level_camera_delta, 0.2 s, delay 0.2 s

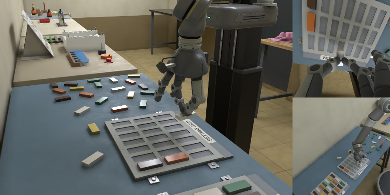R 113 326 754, -1 100 7, -52 -6 85, 1, tips 0 -14 176, 30 98 175, 0 10 178, -30 98 175. Base. Camera 419, 0 37 93, 100 0 0

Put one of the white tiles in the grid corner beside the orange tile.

R521512413501512500499t500508497i500500500m500487495r500500500 B500500500
